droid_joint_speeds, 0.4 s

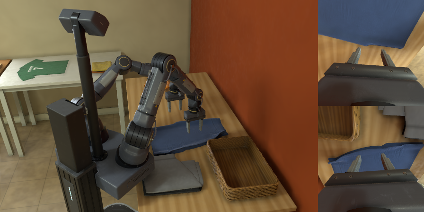R joints -26 39 -40 104 2 42 115, 460 -253 134, 0 -4 -100, -83 56 -2, 60. L joints -12 68 29 59 -46 73 -78, 573 -34 135, -2 -1 -100, -83 56 1, 61. Torso joints 537. Base. Camera -746 -989 1111, 67 55 -50, 62 -78 -3

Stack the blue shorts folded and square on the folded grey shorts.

[-0.14, -0.01, -0.04, 0.22, 0.16, -0.15, 0.32, 0.45, -0.08, 0.23, 0.02, -0.40, -0.06, 0.10, -0.47, 0.45, 0.000, 0.000, 0.000, 0.000]
